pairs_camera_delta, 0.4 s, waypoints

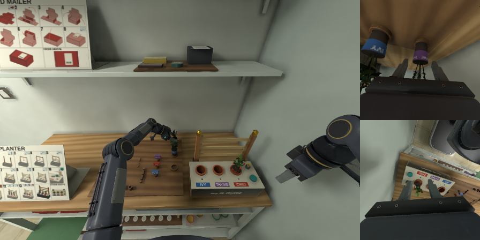R 355 187 403, -7 71 70, -90 26 -35, 41. L -43 134 908, 68 46 57, -28 -56 78, 63. Base. Camera 720, 0 -81 -59

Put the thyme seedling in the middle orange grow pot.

R: position x=+0 y=+0 z=+0 | L: position x=+0 y=+0 z=+0 rotation rx=+0.4 ry=+0.0 rz=+0.0 grip=-6
